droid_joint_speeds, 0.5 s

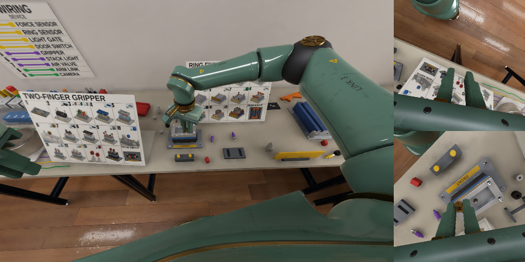R joints 99 20 -106 96 -114 89 -94, 458 -63 130, 0 0 -100, 62 78 0, 14. L joints 125 74 -99 137 152 -121 104, 306 294 294, 0 0 -100, 1 100 0, 19. Torso joints 372. Base. Camera 126 -18 551, 59 -15 -80, -25 -97 0

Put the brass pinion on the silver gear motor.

[-0.01, -0.16, -0.08, -0.38, 0.12, -0.08, -0.89, 1.00, 0.00, 0.00, 0.00, 0.00, 0.00, 0.00, 0.00, 0.83, 0.000, 0.000, 0.000, 0.000]
